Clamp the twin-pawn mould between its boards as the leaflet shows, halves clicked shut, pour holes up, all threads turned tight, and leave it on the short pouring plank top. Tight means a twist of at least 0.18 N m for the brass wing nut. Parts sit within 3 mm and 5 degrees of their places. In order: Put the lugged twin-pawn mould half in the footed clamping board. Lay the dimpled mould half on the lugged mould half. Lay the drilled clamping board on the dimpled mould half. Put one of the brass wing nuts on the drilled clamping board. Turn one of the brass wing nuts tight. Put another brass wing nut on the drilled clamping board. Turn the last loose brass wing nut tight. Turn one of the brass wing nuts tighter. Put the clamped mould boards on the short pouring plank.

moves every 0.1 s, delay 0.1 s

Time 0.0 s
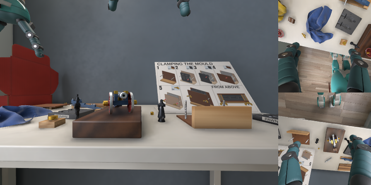C501 R503456302500600500401500483126t500425646i512574647m488574647e575420303 L403468324501600500598499518126t500575645i512426647m488426647e379430257 E490500

hold
R500498500e499502503 L500498500
R500493499e496504508 L500493500e498502503
R500487499e494501510 L501486500e496501505
R500481500501500500500e494495509 L500480499501500500500e497494504
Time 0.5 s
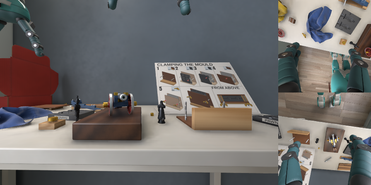C501 R504455301499600500401500483126t500425646i512574647m488574647e574422304 L403468323501600500598499518126t500575645i512426647m488426647e379432257 E490500

R500476499e494490506 L501475499e500488503
R500473499e493488504 L501473499e502486504
R500474499e494486502 L500473500e502485504
R500477500e497484500 L500476500e502482501
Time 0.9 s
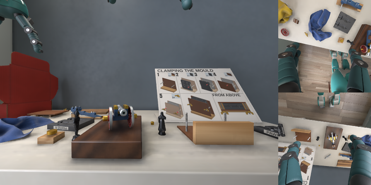C501 R504453300499600501401500483126t500425646i512574647m488574647e571428306 L403465322501600501598499518126t500575645i512426647m488426647e378437258 E490500

R500478499501500500500e498483499 L500478500501500500500e502481499
R500478499e498483498 L500478499e502481499
R500478499e498482497 L500477499e503481499
R500480499e499482496 L501479499e504480499
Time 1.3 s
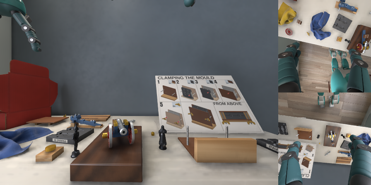C501 R504453298499600502401499483126t500425646i512574647m488574647e570431304 L403465320501600502598499518126t500575645i512426647m488426647e380439256 E490500

R500480499e499482495 L501480500e504480498
R500480499e500482495 L500480500e504480497
R500479499501500500500e500481493 L500478499501500500500e505478496
R500480500e500481491 L500479499e506477496
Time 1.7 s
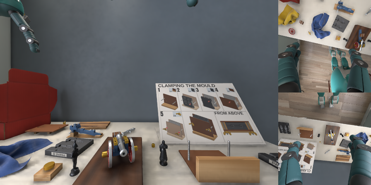C501 R504455296499600502401500483126t500425646i512574647m488574647e570434300 L404467319501600502598499518126t500575645i512426647m488426647e382442254 E490500

R500482500e500483491 L500482500e508481497
R500485501e500486491 L500486501e509484498
R500487502499500500500e501486488 L500488502499500501500e511485498
R500490503e502485485 L499492502e514485497
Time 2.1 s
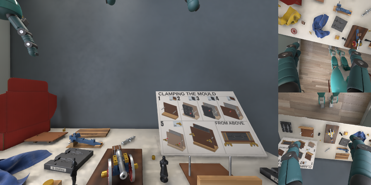C501 R504459295499600503401500483126t500425646i512574647m488574647e570437295 L404470318501600502598499518126t500575645i512426647m488426647e385444252 E490500

R499497504498500500500e501492489 L500500503498500500500e511493500
R499503504 L499506503e506502504
L499508503
hold
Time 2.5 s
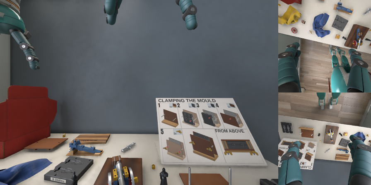C501 R504466297500600500401500483126t500425646i512574647m488574647e570441291 L404479319501600499598499518126t500575645i512426647m488426647e390449252 E490500

L500495499501500500500
R501498497
E503505
E513526
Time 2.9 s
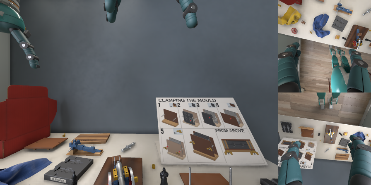C501 R504465297499600500401499483126t500425646i512574647m488574647e570441291 L404478319501600500598499518126t500575645i512426647m488426647e390449252 E490500

E528557
L500498499 E542586
E549598
E545590
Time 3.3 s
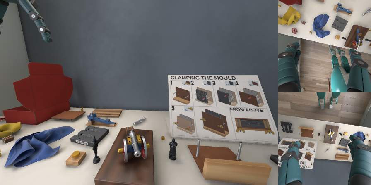C515 R513460295499600501400499496126t500425646i512574647m488574647e577436281 L416472329501600500600499505126t500575645i512426647m488426647e393444265 E497514

E531561
hold
hold
hold
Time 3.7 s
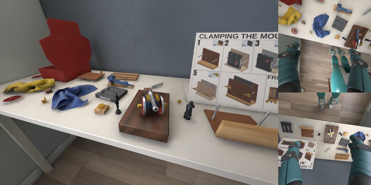C530 R521454293499600501400499509126t500425646i512574647m488574647e584430270 L430467340501600500600499492126t500575645i512426647m488426647e399438279 E505529

hold
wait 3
B502502495
B506505485
B511509472
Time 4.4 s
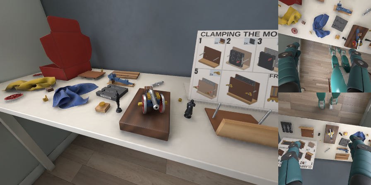C531 R522454293499600501400499510126t500425646i512574647m488574647e584430270 L430467340501600500600499491126t500575645i512426647m488426647e399438280 E505530

B516512460
B521515449
B525518439
B528520432
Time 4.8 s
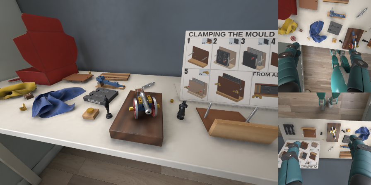C531 R522454293499600501400499510126t500425646i512574647m488574647e584430270 L430467340501600500600499491126t500575645i512426647m488426647e399438280 E505530

B530522428
B531522425
B531522424
B530521426
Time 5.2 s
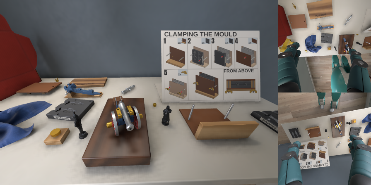C531 R522454293499600501400499510126t500425646i512574647m488574647e584430270 L430467340501600500600499491126t500575645i512426647m488426647e400438280 E505530

B529520430
B526519436
B523517444
B519514453
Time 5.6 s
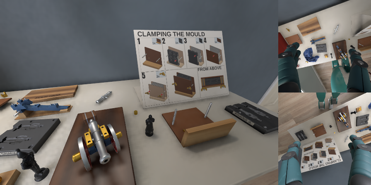C531 R522454293499600501400499510126t500425646i512574647m488574647e584430270 L430467340501600500600499491126t500575645i512426647m488426647e399438279 E505530

B514511464
B509507477
B504503490
hold
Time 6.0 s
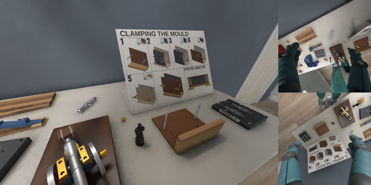C531 R522454293499600501400499510126t500425646i512574647m488574647e584430269 L430467340501600499600499491126t500575645i512426647m488426647e399438279 E505530

hold
hold
hold
hold
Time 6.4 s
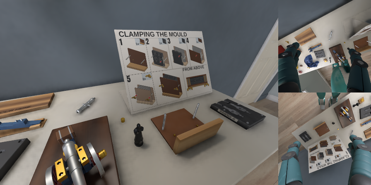C531 R522454293499600501400499510126t500425646i512574647m488574647e584430270 L430466340501600500600499491126t500575645i512426647m488426647e399438280 E505530

hold
hold
R507509502500499500500e509501496
R514519505500497500500e518502492
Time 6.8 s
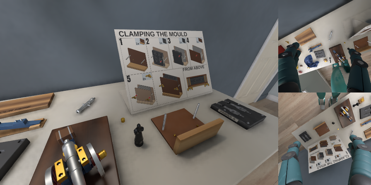C531 R522454293499600501400499510126t500425646i512574647m488574647e584430270 L430467340501600500600499491126t500575645i512426647m488426647e399438280 E505530

R522529508500495500500e526502487
R527536510500494500500e530503484
R530540510500494500500e531511486 L500500500
R531541510500494500500e529519490
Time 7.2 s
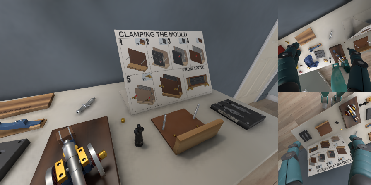C531 R530466296500600501400500503126t500425646i512574647m488574647e594431265 L430467340501600500600499491126t500575645i512426647m488426647e399438279 E505530

R531542511500493500500e527523492
R531542512500493500500e525524491
R531541511500494500500
R531540510500494500500
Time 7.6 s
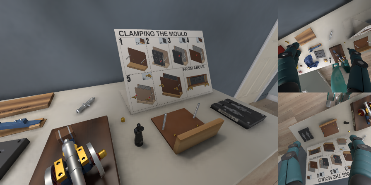C531 R544484300500600500400500493126t500425646i512574647m488574647e606440261 L430467340501600500600499491126t500575645i512426647m488426647e399438280 E505530

R531542510500493500500
R531542511500493500500
R531542512500494500500
R531542511500494500500
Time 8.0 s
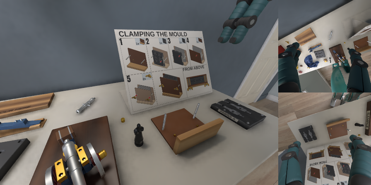C531 R558503305500600500401500483126t500425646i512574647m488574647e614450256 L430467340501600500600499491126t500575645i512426647m488426647e399438280 E505530

R531541511501493500500
R530542511501493500500
R531542511500494500500
R531541511500494500500
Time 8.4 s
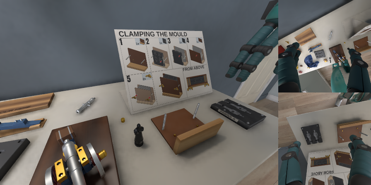C531 R571521309500600500404500473126t500425646i512574647m488574647e619459252 L430467340501600500600499491126t500575645i512426647m488426647e399438280 E505530

R529539510500494500500
R526535509501494500500
R520528507501496500500
R514519505500497499500
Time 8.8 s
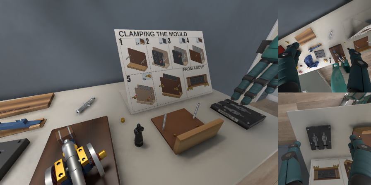C531 R584538314499600500407499464126t500425646i512574647m488574647e621467250 L430467340501600500600499491126t500575645i512426647m488426647e399438280 E505530

R507510503
hold
hold
hold
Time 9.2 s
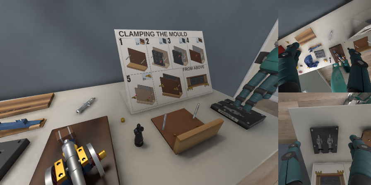C531 R588544315500600499408500461126t500425646i512574647m488574647e621470250 L430467340501600500600499491126t500575645i512426647m488426647e399438279 E505530

hold
R501508499t500505500i500495500m500495500
R501516499501500501500
R501521499
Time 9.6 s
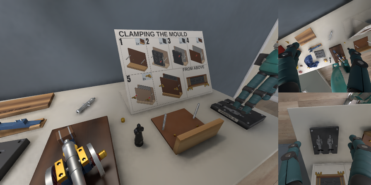C531 R588546315500600500408500461126t500428646i512571647m488571647e621470250 L430467340501600500600499491126t500575645i512426647m488426647e399438280 E505530

R501521499t500504500i500496500m500496500e499506502
R500520499i500496500m500496500
R500517500t500503500i500496500m500496500
R500513500t500503500i500496500m500496500
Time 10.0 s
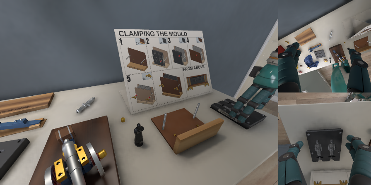C531 R588554314499600500408499461116t500433646i512565647m488565647e621473251 L430466340501600500600499491126t500575645i512426647m488426647e399438280 E505530

R500510500t500503500i500496500m500496500
Rt500503500i500496500m500496500
Rt500503500i500496500m500496500
R500500500t500503500i500496500m500496500
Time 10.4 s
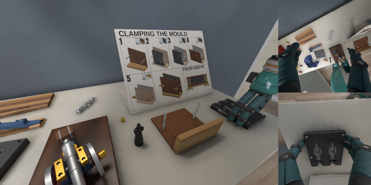C531 R588558314499600500408500461107t500436646i512561647m488561647e620475251 L430466340501600500600499491126t500575645i512426647m488426647e399438280 E505530

Rt500503500i500496500m500496500
Rt500503500i500496500m500496500
Rt500503500i500501500m500501500
Rt500503500
